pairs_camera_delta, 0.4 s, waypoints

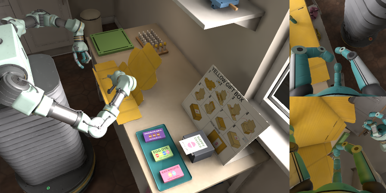R -189 -122 1366, -42 -23 88, -25 -90 -35, 64, tips 0 -107 131, 6 0 143, -6 0 143. L -388 -189 1415, 8 97 23, -86 18 -47, 10, tips 0 0 147, 16 -9 108, -17 -9 108. Base. Camera 1036, 2 -67 -74

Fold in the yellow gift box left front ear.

R: position x=-4 y=+9 z=+9 rotation rx=+1.5 ry=-1.7 rz=+1.8 grip=-6 thumb thumb_x=+0 thumb_y=-1 thumb_z=-4 index index_x=-6 index_y=+0 index_z=-3 middle middle_x=+6 middle_y=+0 middle_z=-3 | L: position x=-2 y=-19 z=+19 rotation rx=-19.1 ry=-25.1 rz=-6.3 grip=+1 thumb thumb_x=+0 thumb_y=+0 thumb_z=+0 index index_x=+0 index_y=+0 index_z=+0 middle middle_x=+0 middle_y=+0 middle_z=+0 | base forward=+0 left=+0 turn_left=+0.0
